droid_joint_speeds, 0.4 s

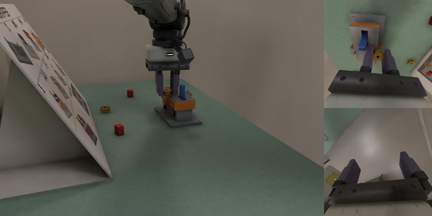R joints 111 11 -87 93 -66 88 22, 446 68 321, -4 14 -99, 88 -46 -10, 94. L joints 97 65 -110 98 -89 76 -157, 508 423 75, 0 0 -100, 15 99 0, 23. Torso joints 255. Base. Camera -124 658 264, 89 -31 -33, -33 -94 1

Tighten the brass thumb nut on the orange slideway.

[0.00, 0.00, 0.00, 0.00, 0.00, 0.00, 0.00, 0.00, 0.00, 0.00, 0.00, 0.00, 0.00, 0.00, -0.01, 0.59, 0.000, 0.000, 0.000, 0.000]
